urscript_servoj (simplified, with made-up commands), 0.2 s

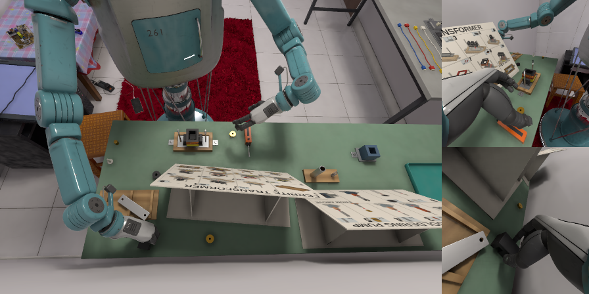R joints 52 23 -33 49 64 -56 -64, 630 -257 834, 17 -12 -98, 54 84 0, 20, tips 15 21 124, 15 69 125, 6 44 74. L joints 27 39 -24 99 91 -85 -20, 371 173 922, -50 -29 -82, -50 86 0, 72, tips 15 -3 125, 23 -90 126, 6 -90 126. Torso joints 349. Base. Camera 723 -90 1558, -38 20 -90, 36 93 6
right: servoj([0.9061, 0.4029, -0.5753, 0.8478, 1.1196, -0.9711, -1.1110])
right: rq_move(202)
right: set_thumb([0.015, 0.021, 0.124])
right: set_index([0.015, 0.069, 0.125])
right: set_middle([0.006, 0.044, 0.074])
left: servoj([0.4684, 0.6845, -0.4112, 1.7310, 1.5882, -1.4887, -0.3446])
left: rq_move(65)
left: set_thumb([0.015, -0.003, 0.125])
left: set_index([0.023, -0.090, 0.126])
left: set_middle([0.006, -0.090, 0.126])
set_torso([0.349])
set_base([0.000, 0.000, 0.0000])

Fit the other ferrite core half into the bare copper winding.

right: rq_move(218)
right: set_thumb([0.015, 0.026, 0.124])
right: set_index([0.015, 0.067, 0.126])
left: rq_move(64)
left: set_thumb([0.015, -0.004, 0.125])
set_base([0.000, 0.000, 0.0001])
